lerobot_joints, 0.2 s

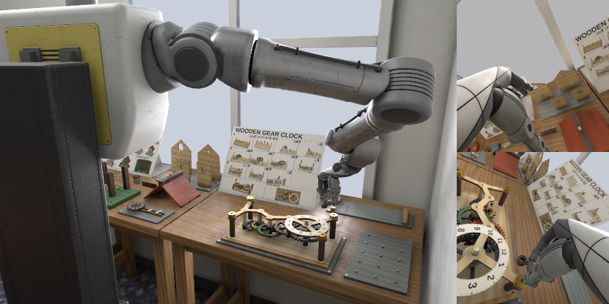R joints 17 81 -49 103 94 -28 -32, 502 -477 122, -2 -1 -100, 72 70 -2, 0, tips 18 42 122, 20 57 124, 7 48 70, -11 46 61. L joints 79 66 -88 123 47 -66 87, 649 201 370, 0 0 -100, -100 0 0, 104, tips 9 10 133, 25 -112 135, 6 -113 135, -11 -113 131. Torso joints 910. Base. Camera -565 -525 607, 90 32 -29, 33 -94 -2
{"right_j1.pos": 17.1, "right_j2.pos": 80.7, "right_j3.pos": -49.0, "right_j4.pos": 103.3, "right_j5.pos": 94.2, "right_j6.pos": -27.9, "right_j7.pos": -32.4, "right_grip.pos": 0, "right_thumb_x.pos": 18.3, "right_thumb_y.pos": 42.3, "right_thumb_z.pos": 122.2, "right_index_x.pos": 19.6, "right_index_y.pos": 57.4, "right_index_z.pos": 124.0, "right_middle_x.pos": 7.2, "right_middle_y.pos": 48.2, "right_middle_z.pos": 69.7, "right_ring_x.pos": -10.8, "right_ring_y.pos": 45.7, "right_ring_z.pos": 61.4, "left_j1.pos": 79.4, "left_j2.pos": 66.3, "left_j3.pos": -87.9, "left_j4.pos": 122.7, "left_j5.pos": 46.8, "left_j6.pos": -65.7, "left_j7.pos": 87.4, "left_grip.pos": 100, "left_thumb_x.pos": 8.8, "left_thumb_y.pos": 9.9, "left_thumb_z.pos": 133.1, "left_index_x.pos": 24.9, "left_index_y.pos": -112.5, "left_index_z.pos": 134.8, "left_middle_x.pos": 6.5, "left_middle_y.pos": -112.5, "left_middle_z.pos": 135.3, "left_ring_x.pos": -11.4, "left_ring_y.pos": -113.2, "left_ring_z.pos": 131.3, "t1.pos": 909.8, "forward.pos": 0.0, "left.pos": 0.0, "turn_left.pos": 0.0}

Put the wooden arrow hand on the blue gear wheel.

{"right_j1.pos": 12.7, "right_j2.pos": 83.7, "right_j3.pos": -51.3, "right_j4.pos": 112.3, "right_j5.pos": 81.3, "right_j6.pos": -22.9, "right_j7.pos": -18.0, "right_grip.pos": 0, "right_thumb_x.pos": 18.3, "right_thumb_y.pos": 47.2, "right_thumb_z.pos": 120.4, "right_index_x.pos": 20.3, "right_index_y.pos": 52.7, "right_index_z.pos": 121.0, "right_middle_x.pos": 7.2, "right_middle_y.pos": 48.3, "right_middle_z.pos": 69.6, "right_ring_x.pos": -10.7, "right_ring_y.pos": 44.9, "right_ring_z.pos": 62.2, "left_j1.pos": 79.4, "left_j2.pos": 66.3, "left_j3.pos": -87.9, "left_j4.pos": 122.8, "left_j5.pos": 46.8, "left_j6.pos": -65.7, "left_j7.pos": 87.4, "left_grip.pos": 100, "left_thumb_x.pos": 8.8, "left_thumb_y.pos": 9.9, "left_thumb_z.pos": 133.1, "left_index_x.pos": 24.9, "left_index_y.pos": -112.5, "left_index_z.pos": 134.8, "left_middle_x.pos": 6.5, "left_middle_y.pos": -112.5, "left_middle_z.pos": 135.3, "left_ring_x.pos": -11.4, "left_ring_y.pos": -113.2, "left_ring_z.pos": 131.3, "t1.pos": 909.8, "forward.pos": 0.0, "left.pos": -0.1, "turn_left.pos": 0.0}
